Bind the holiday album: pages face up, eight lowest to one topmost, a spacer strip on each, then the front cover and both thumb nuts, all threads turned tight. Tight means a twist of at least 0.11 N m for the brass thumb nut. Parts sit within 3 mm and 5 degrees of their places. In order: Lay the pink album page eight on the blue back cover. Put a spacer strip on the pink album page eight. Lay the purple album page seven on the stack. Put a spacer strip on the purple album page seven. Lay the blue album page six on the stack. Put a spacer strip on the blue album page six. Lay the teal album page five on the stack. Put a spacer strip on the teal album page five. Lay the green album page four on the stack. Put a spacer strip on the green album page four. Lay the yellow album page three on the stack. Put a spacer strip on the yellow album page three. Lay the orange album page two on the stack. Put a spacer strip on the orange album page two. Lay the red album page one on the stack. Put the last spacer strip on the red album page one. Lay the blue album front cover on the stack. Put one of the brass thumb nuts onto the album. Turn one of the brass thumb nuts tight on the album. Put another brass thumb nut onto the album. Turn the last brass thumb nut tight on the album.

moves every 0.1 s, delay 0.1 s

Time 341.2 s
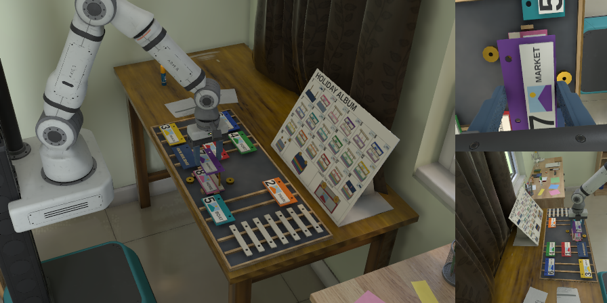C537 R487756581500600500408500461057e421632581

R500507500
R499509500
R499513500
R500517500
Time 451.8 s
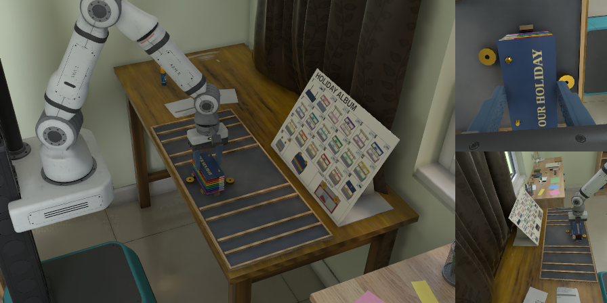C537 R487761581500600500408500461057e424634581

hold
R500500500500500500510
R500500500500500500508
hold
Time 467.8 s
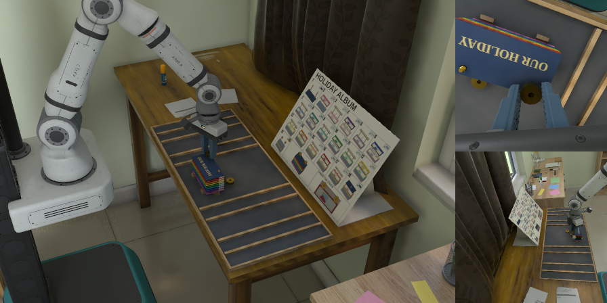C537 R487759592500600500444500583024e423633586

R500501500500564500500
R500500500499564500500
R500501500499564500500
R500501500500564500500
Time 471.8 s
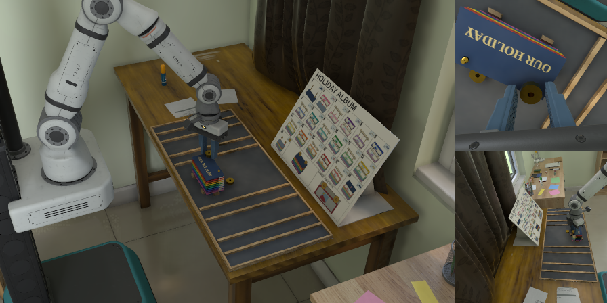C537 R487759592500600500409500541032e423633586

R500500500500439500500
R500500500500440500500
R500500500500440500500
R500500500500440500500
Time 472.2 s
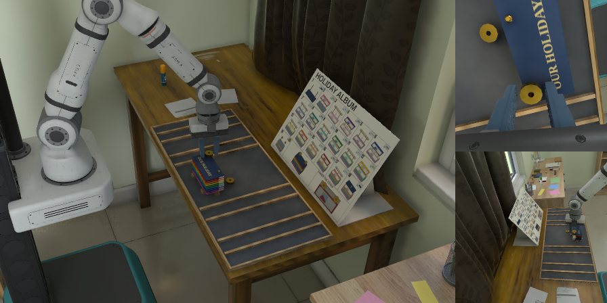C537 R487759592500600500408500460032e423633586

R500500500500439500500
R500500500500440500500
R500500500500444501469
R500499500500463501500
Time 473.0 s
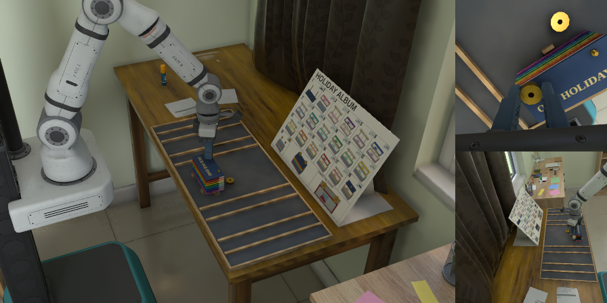C537 R487759592500600500490500400024e423633586

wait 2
R500500500500523500500
R500501500500546500500
R500501500500559500500
R500501500500559499500
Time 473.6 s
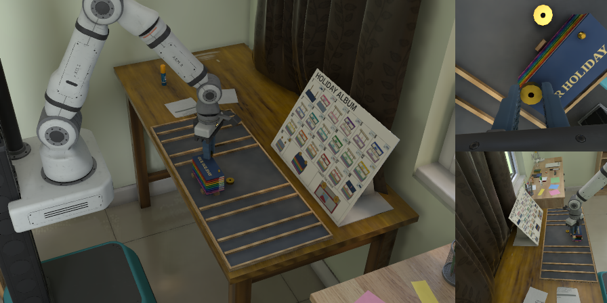C537 R488759592500600500453500412024e423633586

R500501500500559499500
R500501500500559500500
R500501500500560500500
R500501500500560500500
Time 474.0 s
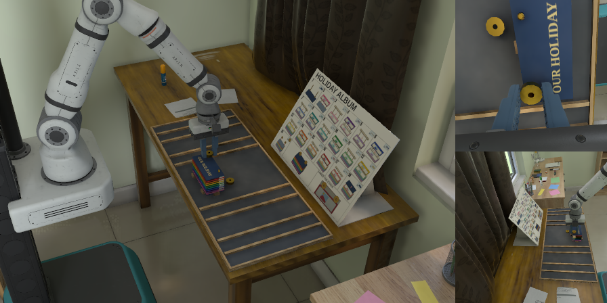C537 R488759592500600500401500485024e423633586

R500501500499559500500
R500501500500559500500
R500501500500560500500
R500501500500560500500
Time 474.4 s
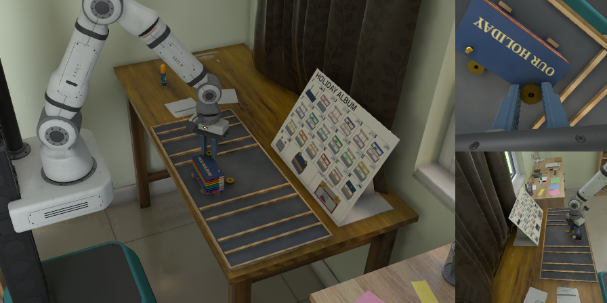C537 R488759592500600500422500562024e423633586

R500501500499559500500
R500501500500559500500
R500501500500560500500
R500501500500560500500
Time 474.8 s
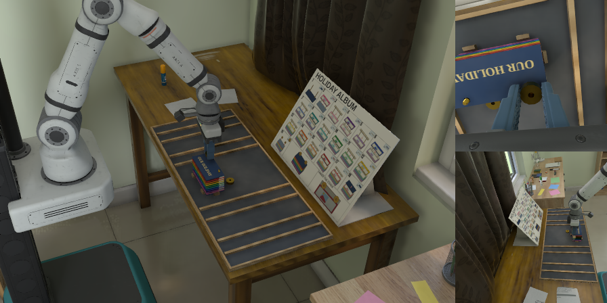C537 R488759592500600500492500600024e423633586

R500501500499559500500
R500501500500559500500
R500501499500560500500
R500501499500560500500
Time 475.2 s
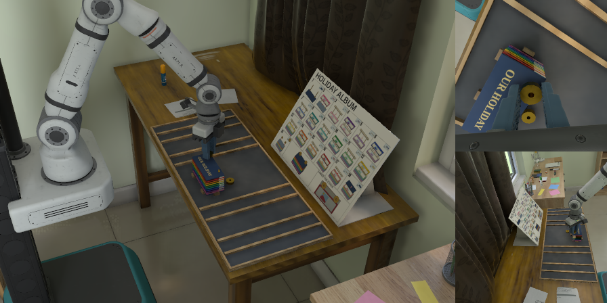C537 R488759592500600500568500574024e423633586

R500501500499560500500
R500501500499559500500
R499501499500559500500
R499501499500559500500
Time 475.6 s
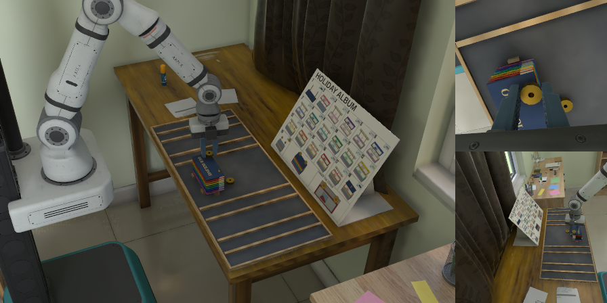C537 R488759592500600500600500501024e423633586

R499501500500560500500
R500501500499559500500
R500501500500554500500
R499501500500548500500
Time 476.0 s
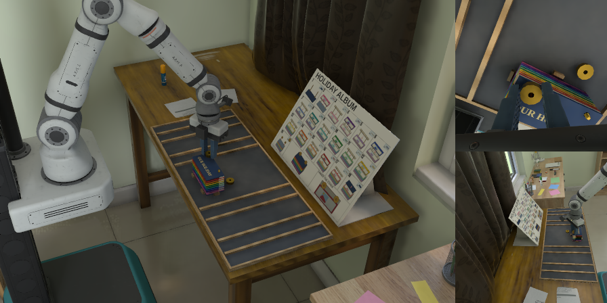C537 R488759592500600500570500429024e423633586

R499501500500539500500
R499501500500529500510
R499501500500516501508
hold
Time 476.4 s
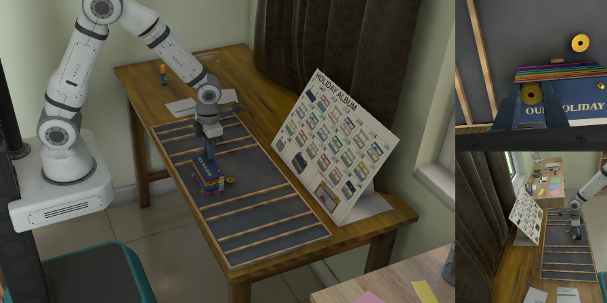C537 R487759592500600500535500406030e423633586

R500500500500501500500
R500499500500496500500
R500499500500475500500
R501499500500452500500
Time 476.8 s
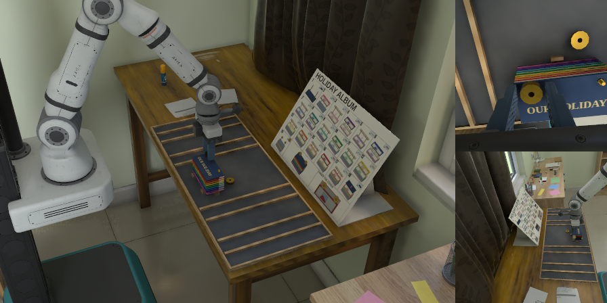C537 R487759592500600500545500411032e423633586

R500500500500439500500
R500500500500436500500
R500500500501436500500
R500499500501436500500
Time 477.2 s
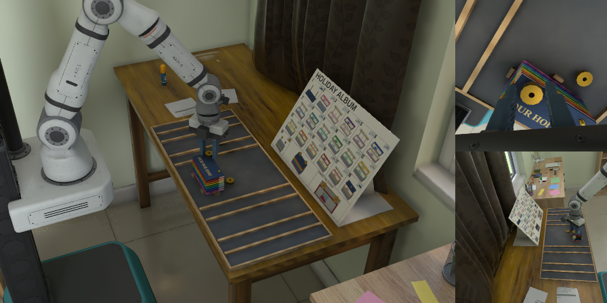C537 R487759592500600500594500465032e423633586

R500499499500436500500
R500500500500435500500
R500500500500435500500
R500500500500436501500
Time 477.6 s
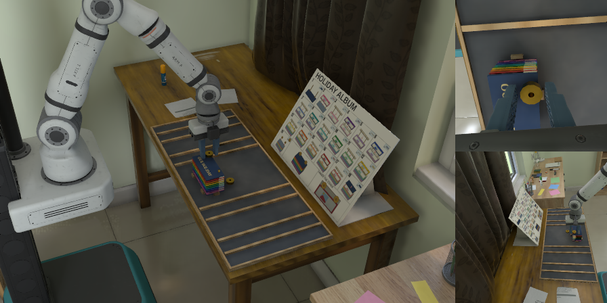C537 R488759592500600500580500560032e423633586

R499500500500436500500
R500500500500436500500
R500500500500436500500
R500500500500436501500
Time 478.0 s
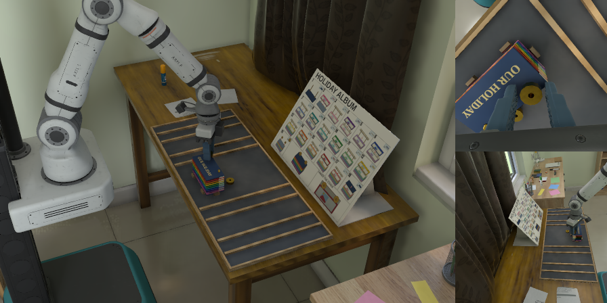C537 R487759592500600500504500600032e423633586

R500500500500435501500
R500500500500435500500
R500499500500436500500
R500500500500436500500
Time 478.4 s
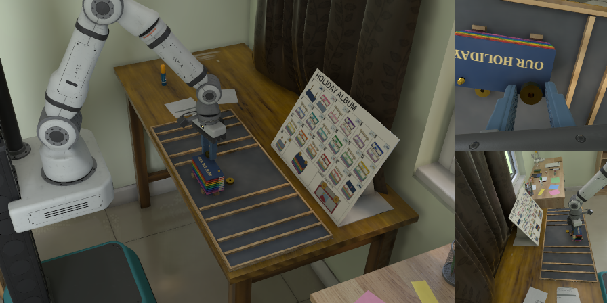C537 R487759592500600500425500566032e423633586

R500500500500436500500
R500500499501436500500
R500499500500436500500
R500500500500436500500
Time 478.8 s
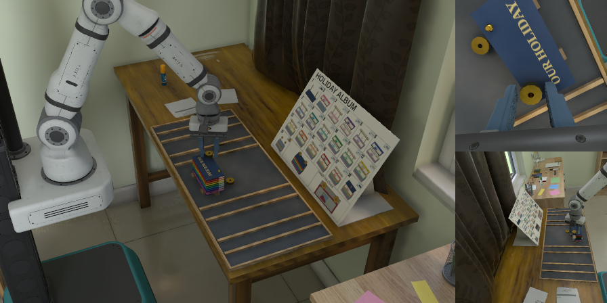C537 R488759592500600500401500483032e423633586

R500500500500435500500
R500500500500435501500
R500500500500436500500
R500500500500440500469
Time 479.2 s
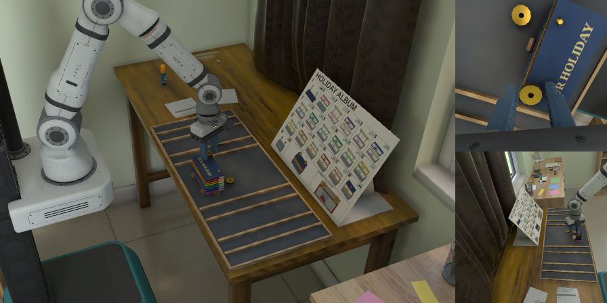C537 R488759592500600500451500413032e423633586

R500500500501460500500
R500499500
R500500500500497500500
hold
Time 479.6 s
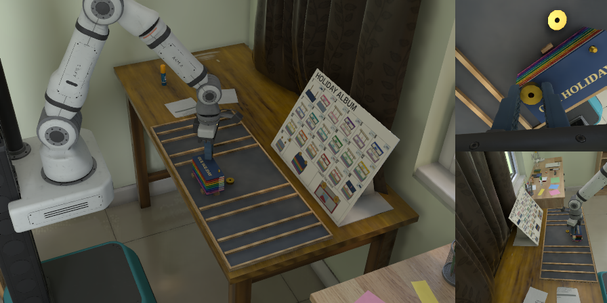C537 R488759592500600500484500401024e423633586

hold
hold
hold
R499500500500525500500
R499500500500549500500
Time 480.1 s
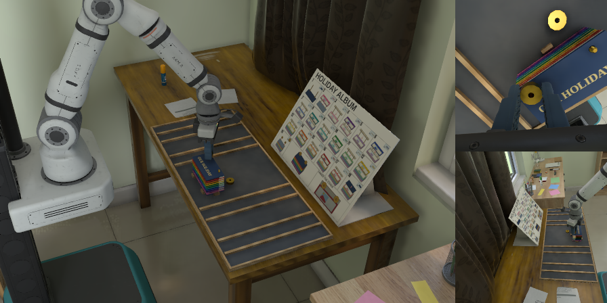C537 R488759592500600500475500403024e423633586

R500501500500563500500
R500501500500564500500
R500501500499564500500
R500501500499564500500
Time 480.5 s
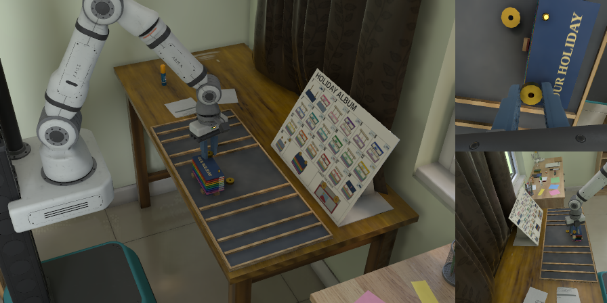C537 R488759592500600500409500458024e423633586

R500501500500564500500
R499501500500564500500
R500501500500564500500
R500501500500564500500
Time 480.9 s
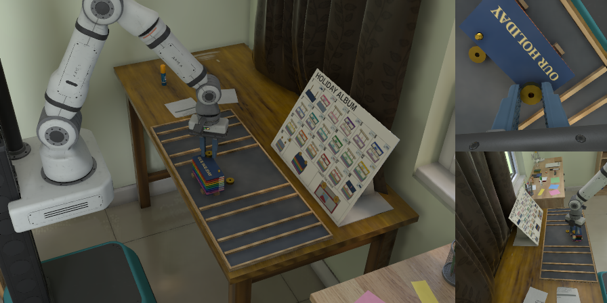C537 R488759592500600500406500533024e423633586

R500501500500564500500
R500501500500563500500
R500501500500563500500
R500501500500564500500
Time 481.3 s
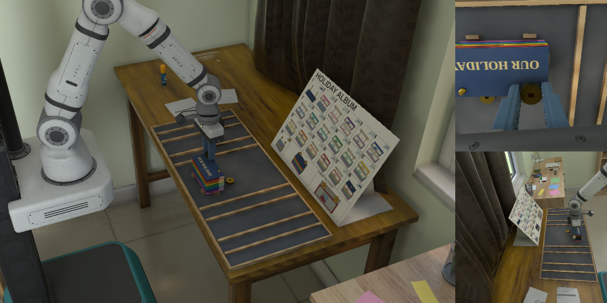C537 R488760592500600500475500597024e423633586

R500501500500564500500
R500501500500564500500
R500501500500564500500
R500501500500564500500
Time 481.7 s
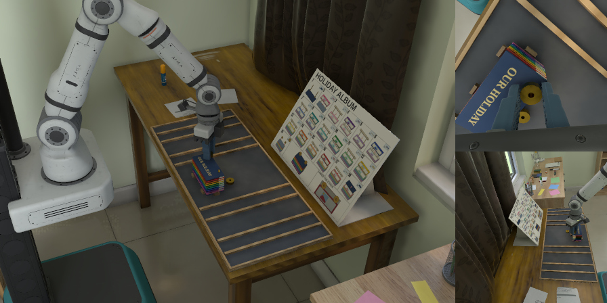C537 R488760592500600500559500580024e423633586

R500501500500564500500
R500501500500564500500
R500501500500564500500
R500501500500564500500
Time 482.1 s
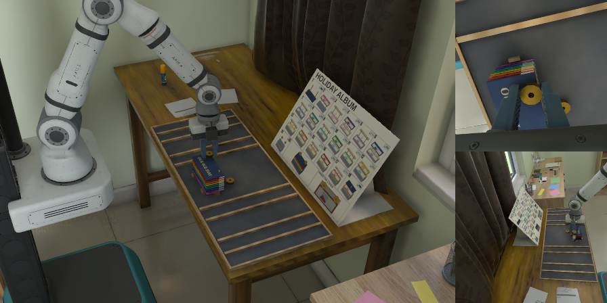C537 R488760592500600500600500505024e423633586

R499501500500564500500
R499501500500563500500
R499501500500557500500
R500501500500549501500
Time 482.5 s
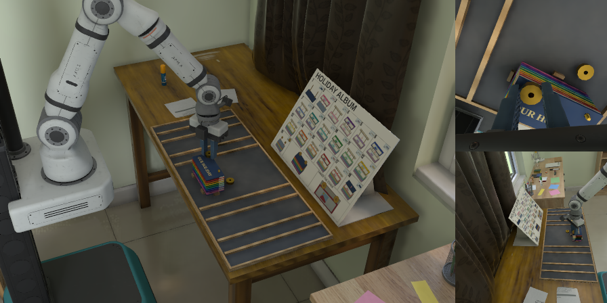C537 R488760592501600500570500428024e423633586

R500501500500538501500
R499501500500529500510
R499501500500516500508
hold
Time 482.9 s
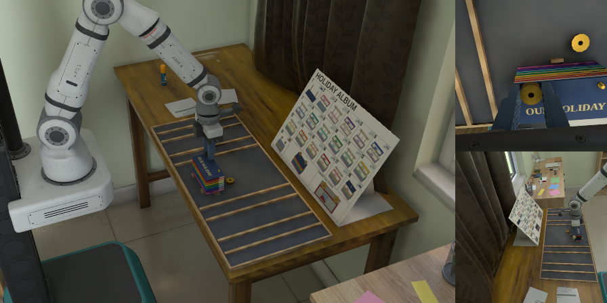C537 R487760592500600500534500406026e423633586

R500501500500501500500
R500499500500496500500
R500499500500475500500
R500499500500452500500
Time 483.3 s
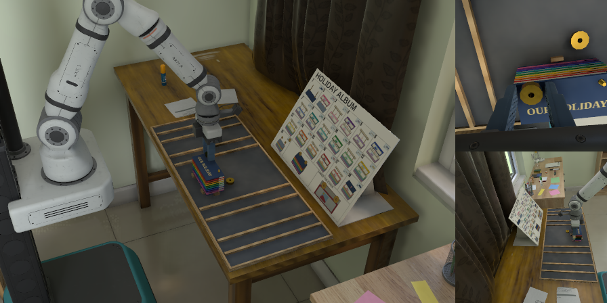C537 R487760592500600500544500410032e423633586

R500499500500439500500
R500499500500437500500
R500500500500436500500
R500500500500436501500
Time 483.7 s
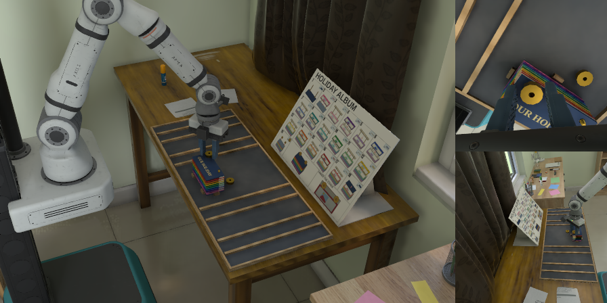C537 R487760592500600500597500475032e423633586

R500500500500436501500
R500500500501436500500
R500500499501435500500
R500500499500435500500
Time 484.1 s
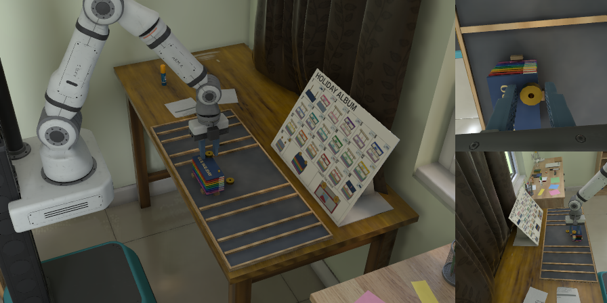C537 R487760592500600500580500559032e423633586

R500500500500436500500
R500500501500440500469
R500499500500461500500
R500499500500483500500
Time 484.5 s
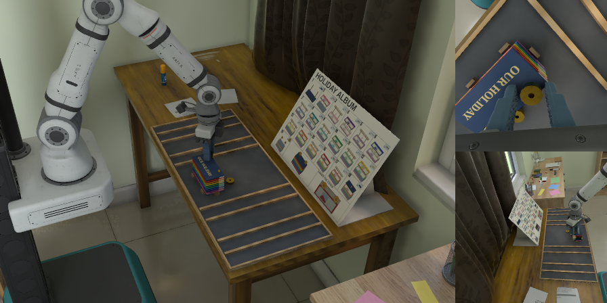C537 R487760592500600500516500599030e423633586

hold
hold
hold
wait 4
R500501500500520500500
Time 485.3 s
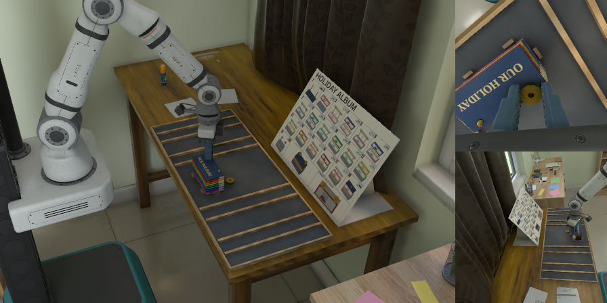C537 R487760592500600500514500599024e423633586

R500501500500541500500
R500501500500553500500
R500501500500553500500
R500501500500553500500
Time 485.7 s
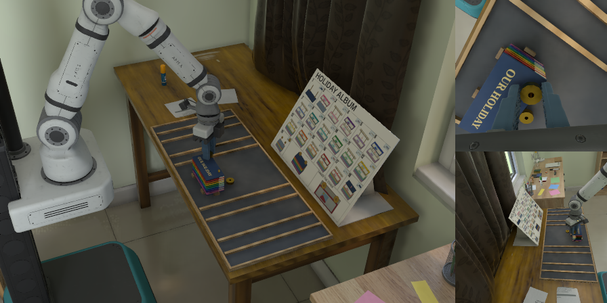C537 R487760592500600500562500578024e423633586

R500501500500553500500
R500501500500554500500
R500501500500554500500
R500501500500554500500
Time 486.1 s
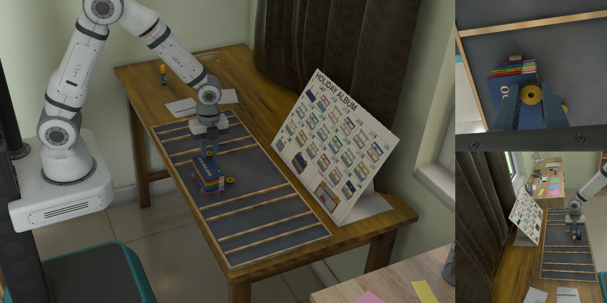C537 R488760592500600500599500517024e423633586

R500501500500552500500
R500501500500548500500
R500501500500543500500
R499501500500535500500
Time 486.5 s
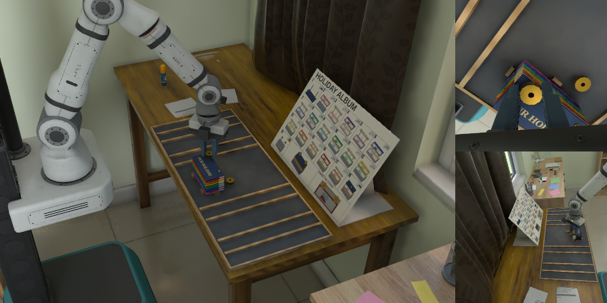C537 R488760592500600500587500451024e423633586

R499501500500527500500
R500501500500516500500
hold
hold
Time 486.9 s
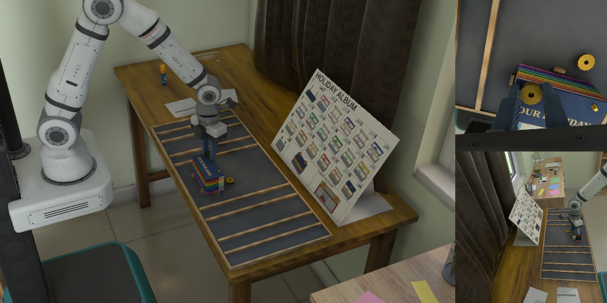C537 R488760592500600500569500427024e423633586

hold
hold
hold
R499501500
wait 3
R499501500500501501510
hold
hold
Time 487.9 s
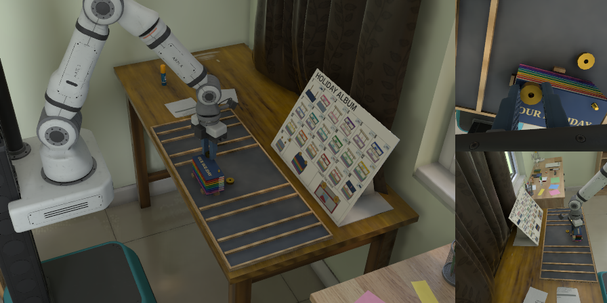C537 R487760592500600500568500426028e424634586

hold
R500497500
R500489500
R501483499500495500500
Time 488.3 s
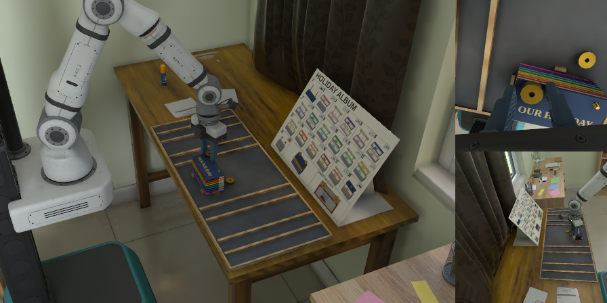C537 R487759592500600500567500426034e423634586

R503485498500478499500
R505492496500462500500
R507495495500451500500
R508496493500447500500
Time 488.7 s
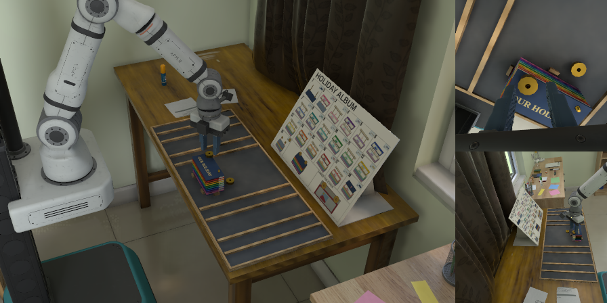C537 R489754591500600500592500462034e421632585

R510497492500444500500
R512498491500443500500
R513499491500442500500
R513500490500441500500
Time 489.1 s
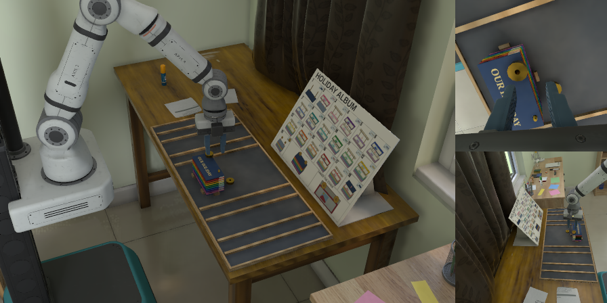C537 R493753588500600500593500538034e423633584

R513500490500441500500
R513500489500441500500
R513500490500443500500
R513502490500445500500
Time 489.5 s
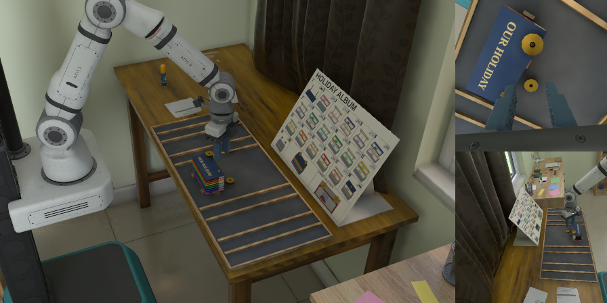C537 R499753583500600500536500593034e427635582

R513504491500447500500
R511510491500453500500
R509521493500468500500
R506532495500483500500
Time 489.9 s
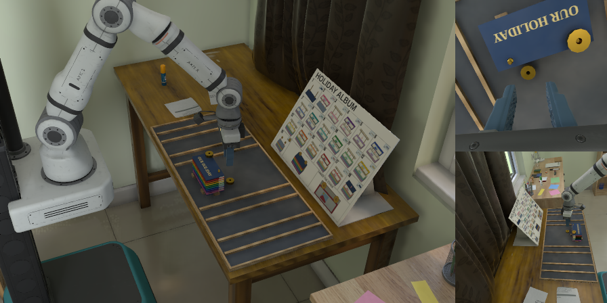C537 R503757580500600500475500597034e432638581

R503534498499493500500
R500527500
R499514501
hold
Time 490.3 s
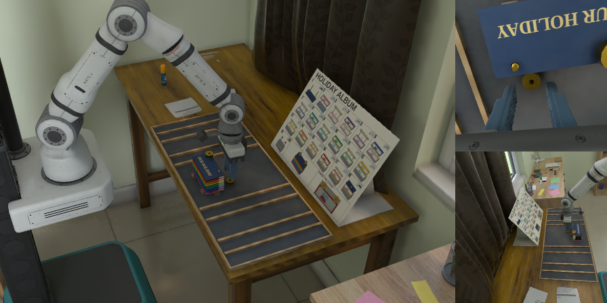C537 R504768579500600500469500595034e439643581

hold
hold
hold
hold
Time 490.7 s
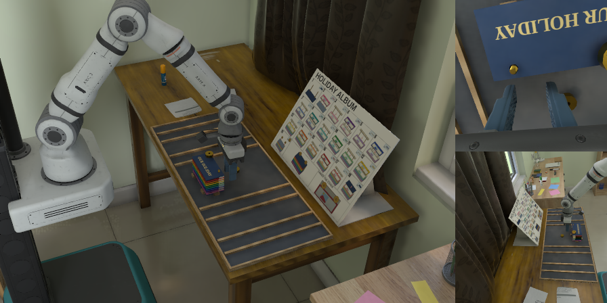C537 R504768579500600500469500595034e439642581

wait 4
R502500507500501500500
R505500515500503500500
R508499525500503500500
R509499529500503500500
